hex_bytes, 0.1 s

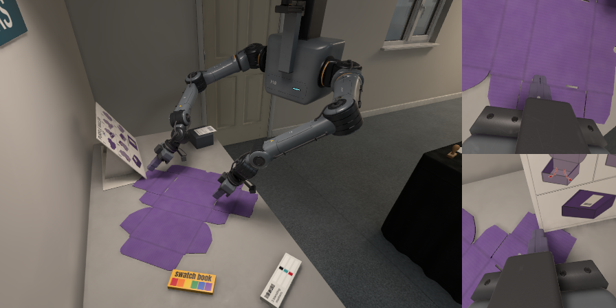R -364 693 932, -68 67 -28, -38 0 92, 0. L -47 705 764, -55 82 18, 32 1 95, 0. Base. Camera 760, 1 55 84, 100 -2 0

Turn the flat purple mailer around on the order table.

7E18508358018097EEFFF7F9805806800800800F25800800800
